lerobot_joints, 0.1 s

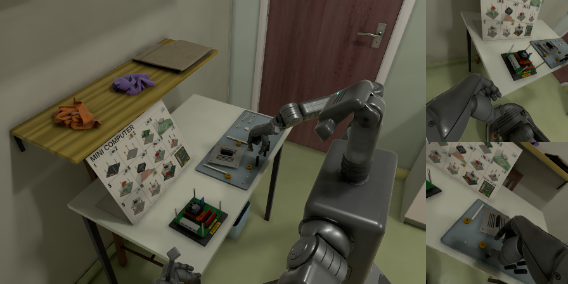R joints 108 92 -115 134 56 -52 57, 382 -323 108, 2 13 -99, 100 -2 1, 11, tips 14 29 125, 15 65 126, 7 43 74, -10 40 65, -21 39 59. L joints 36 88 -50 118 118 -47 21, 331 254 96, -42 -66 -63, -90 23 37, 20, tips 15 -29 124, 21 -64 125, 4 -64 125, -12 -65 122, -27 -67 109. Torso joints 250. Base. Camera 43 653 990, 37 -67 -64, -87 -49 0
{"right_j1.pos": 108.3, "right_j2.pos": 91.6, "right_j3.pos": -114.9, "right_j4.pos": 134.1, "right_j5.pos": 55.5, "right_j6.pos": -52.3, "right_j7.pos": 57.1, "right_grip.pos": 11, "right_thumb_x.pos": 14.5, "right_thumb_y.pos": 28.7, "right_thumb_z.pos": 124.5, "right_index_x.pos": 14.9, "right_index_y.pos": 65.2, "right_index_z.pos": 125.7, "right_middle_x.pos": 6.7, "right_middle_y.pos": 43.3, "right_middle_z.pos": 74.1, "right_ring_x.pos": -9.6, "right_ring_y.pos": 39.8, "right_ring_z.pos": 65.5, "right_little_x.pos": -21.0, "right_little_y.pos": 39.0, "right_little_z.pos": 59.2, "left_j1.pos": 35.9, "left_j2.pos": 87.5, "left_j3.pos": -49.9, "left_j4.pos": 118.0, "left_j5.pos": 118.5, "left_j6.pos": -46.7, "left_j7.pos": 21.3, "left_grip.pos": 20, "left_thumb_x.pos": 15.3, "left_thumb_y.pos": -29.3, "left_thumb_z.pos": 124.3, "left_index_x.pos": 20.9, "left_index_y.pos": -64.0, "left_index_z.pos": 125.1, "left_middle_x.pos": 4.1, "left_middle_y.pos": -63.9, "left_middle_z.pos": 125.5, "left_ring_x.pos": -12.4, "left_ring_y.pos": -64.8, "left_ring_z.pos": 121.7, "left_little_x.pos": -27.4, "left_little_y.pos": -66.9, "left_little_z.pos": 109.1, "t1.pos": 249.9, "forward.pos": 0.0, "left.pos": 0.0, "turn_left.pos": 0.0}

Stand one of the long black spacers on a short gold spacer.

{"right_j1.pos": 106.0, "right_j2.pos": 94.6, "right_j3.pos": -115.6, "right_j4.pos": 130.9, "right_j5.pos": 58.2, "right_j6.pos": -47.7, "right_j7.pos": 49.9, "right_grip.pos": 11, "right_thumb_x.pos": 14.6, "right_thumb_y.pos": 29.2, "right_thumb_z.pos": 124.5, "right_index_x.pos": 14.7, "right_index_y.pos": 65.6, "right_index_z.pos": 125.7, "right_middle_x.pos": 6.6, "right_middle_y.pos": 43.6, "right_middle_z.pos": 73.4, "right_ring_x.pos": -9.7, "right_ring_y.pos": 39.9, "right_ring_z.pos": 65.2, "right_little_x.pos": -20.9, "right_little_y.pos": 39.7, "right_little_z.pos": 58.5, "left_j1.pos": 36.0, "left_j2.pos": 87.5, "left_j3.pos": -49.8, "left_j4.pos": 117.9, "left_j5.pos": 118.4, "left_j6.pos": -46.7, "left_j7.pos": 21.4, "left_grip.pos": 20, "left_thumb_x.pos": 15.3, "left_thumb_y.pos": -29.5, "left_thumb_z.pos": 124.3, "left_index_x.pos": 20.9, "left_index_y.pos": -63.7, "left_index_z.pos": 125.6, "left_middle_x.pos": 4.1, "left_middle_y.pos": -63.8, "left_middle_z.pos": 125.5, "left_ring_x.pos": -12.4, "left_ring_y.pos": -65.3, "left_ring_z.pos": 121.7, "left_little_x.pos": -27.3, "left_little_y.pos": -66.7, "left_little_z.pos": 109.0, "t1.pos": 249.9, "forward.pos": 0.1, "left.pos": 0.0, "turn_left.pos": 0.0}
